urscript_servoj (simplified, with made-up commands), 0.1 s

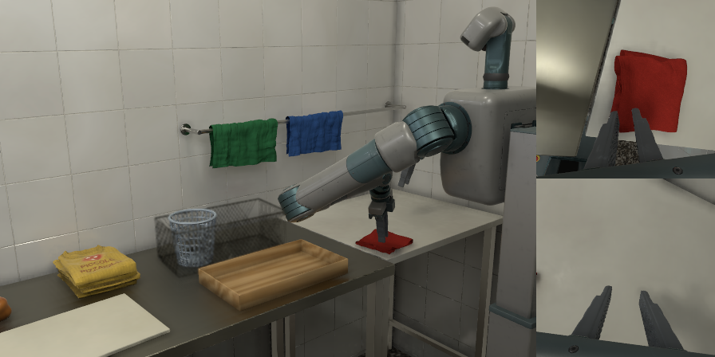R joints 77 53 -85 99 75 -71 24, 672 -321 160, 25 10 -96, 39 -92 1, 46. L joints 53 29 -83 126 46 -83 121, 447 13 59, 17 -28 -94, 45 -83 33, 22. Torso joints 885. Base. Camera -841 1286 710, 83 -51 -24, -53 -85 -2
right: servoj([1.3521, 0.9321, -1.4920, 1.7329, 1.3047, -1.2431, 0.4229])
right: rq_move(164)
left: servoj([0.9261, 0.5138, -1.4439, 2.2067, 0.8095, -1.4492, 2.1071])
left: rq_move(211)
set_torso([0.885])
set_base([0.000, 0.000, 0.0000])

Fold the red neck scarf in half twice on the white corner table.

left: servoj([0.8434, 0.5282, -1.4346, 2.3045, 0.6609, -1.4802, 2.2727])
left: rq_move(208)
set_base([0.000, 0.000, 0.0001])
